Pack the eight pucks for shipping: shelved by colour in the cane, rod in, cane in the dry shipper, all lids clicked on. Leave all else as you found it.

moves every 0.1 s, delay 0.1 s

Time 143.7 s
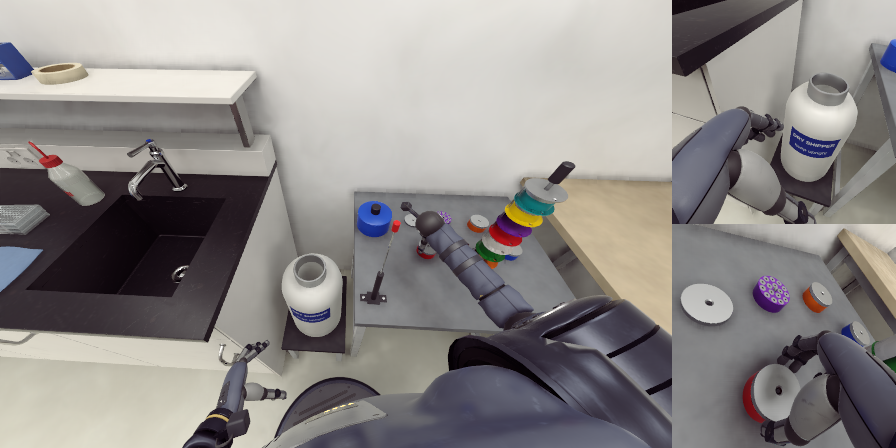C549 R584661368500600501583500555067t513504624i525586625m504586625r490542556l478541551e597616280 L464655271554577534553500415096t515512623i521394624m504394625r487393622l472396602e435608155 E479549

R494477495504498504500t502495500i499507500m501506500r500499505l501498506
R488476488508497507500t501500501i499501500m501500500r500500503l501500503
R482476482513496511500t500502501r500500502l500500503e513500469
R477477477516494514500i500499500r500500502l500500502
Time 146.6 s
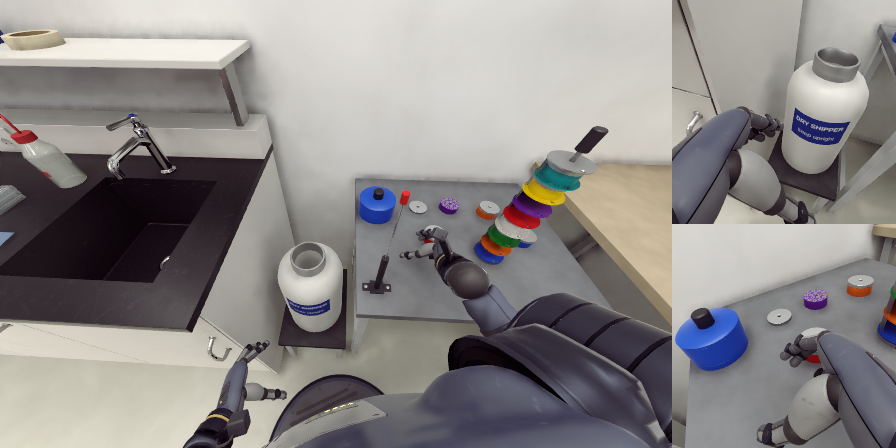C549 R557632347448571548568500573080t515500624i524594625m506594625r490540566l478539560e601614234 L464655271554577534553500415096t515512623i521394624m504394625r487393622l472396602e435608155 E479549

hold
hold
R506502503500503500500
R513503507501506501500
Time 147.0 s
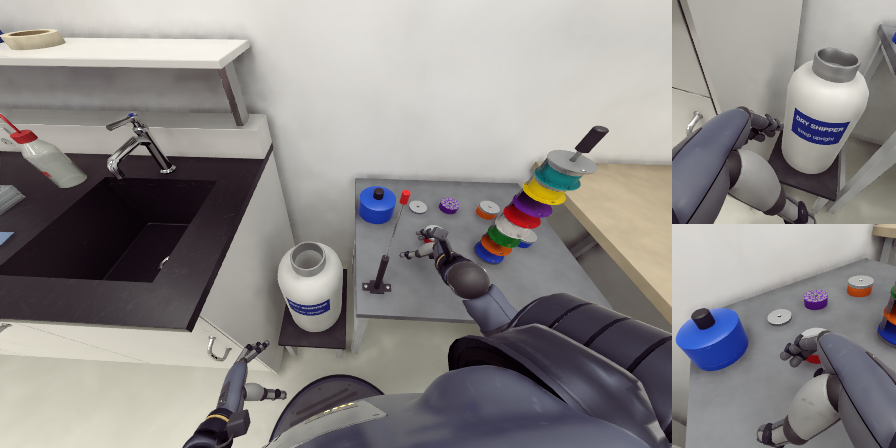C549 R557632347448571548568500573080t515500624i524594625m506594625r490540566l478539560e601614234 L464655271554577534553500415096t515512623i521394624m504394625r487393622l472396602e435608155 E479549

R523504513501510501500
R532506518501514501500
R537508521502516501500e487512510
R539508522502517501500e487512513
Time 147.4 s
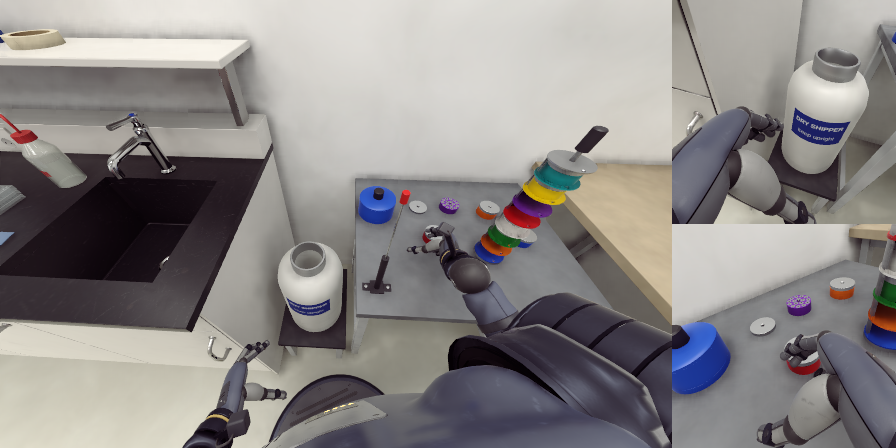C549 R567634352454569556578500563080t515500624i524594625m506594625r490540566l478539560e597618235 L464655271554577534553500415096t515512623i521394624m504394625r487393622l472396602e435608156 E479549

R535507520502515501500
R529505517501513501500
R520504512501509500500
R512502507501506500500
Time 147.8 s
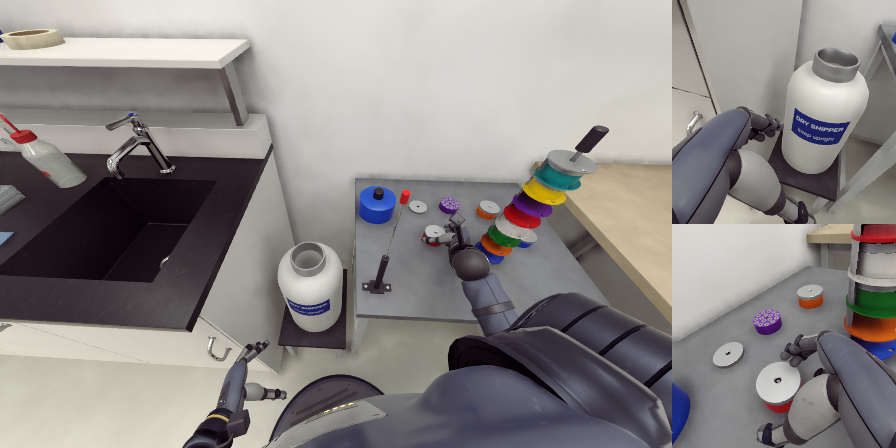C549 R582637361467567566589500545080t515500624i524594625m506594625r490540566l478539560e591622241 L464655271554577534553500415096t515512623i521394624m504394625r487393622l472396602e435608155 E479549

R506501503
hold
hold
hold
